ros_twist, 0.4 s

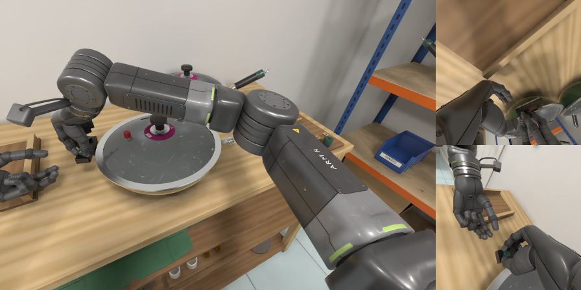R 613 25 110, 0 -1 -100, 87 49 -1, 9, tips 14 35 124, 24 57 126, 6 59 125, -10 42 59, -22 41 53. L 612 98 97, 1 -100 0, 0 0 100, 38, tips 15 -20 124, 24 -73 126, 6 -74 125, -10 -40 66, -22 -40 59. Base. Head -30 33. Camera 138 -43 460, 65 -42 -64, -50 -87 7

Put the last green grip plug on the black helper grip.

right_twist: {linear: {x: 0.001, y: 0.003, z: -0.004}, angular: {x: 0.00, y: 0.00, z: 0.00}}
right_gripper: {position: 0.000}
right_thumb: {thumb_x: 0.003, thumb_y: -0.004, thumb_z: 0.000}
right_index: {index_x: -0.001, index_y: 0.003, index_z: 0.003}
right_middle: {middle_x: 0.000, middle_y: 0.000, middle_z: 0.000}
right_ring: {ring_x: 0.001, ring_y: -0.001, ring_z: 0.002}
right_little: {little_x: 0.000, little_y: 0.000, little_z: 0.000}
left_twist: {linear: {x: 0.000, y: 0.000, z: 0.000}, angular: {x: 0.00, y: 0.00, z: 0.00}}
left_gripper: {position: 0.038}
left_thumb: {thumb_x: 0.000, thumb_y: 0.000, thumb_z: 0.000}
left_index: {index_x: 0.000, index_y: 0.000, index_z: 0.000}
left_middle: {middle_x: 0.000, middle_y: 0.000, middle_z: 0.000}
left_ring: {ring_x: 0.000, ring_y: 0.000, ring_z: 0.000}
left_little: {little_x: 0.000, little_y: 0.000, little_z: 0.000}
cmd_vel: {linear: {x: 0.000, y: 0.000}, angular: {z: 0.000}}
head: {pan: 0.00, tilt: 0.00}
